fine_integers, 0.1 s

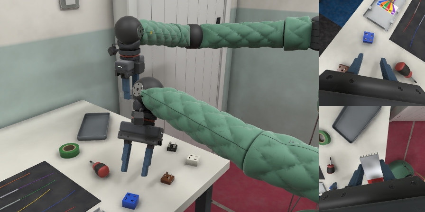R 857 -186 155, 0 0 -100, -64 -77 0, 44. L 891 97 49, 27 43 -86, 84 -55 -1, 48. Camera 963 734 516, -20 -89 -41, -98 22 0
85747,-18551,15510,-29532,10708,-29,4362,89080,9703,4893,-24679,-13336,-6720,4762

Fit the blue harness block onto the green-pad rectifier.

85732,-18553,15594,-29525,10707,22,3363,89467,11812,5024,-24598,-13427,-6691,4762
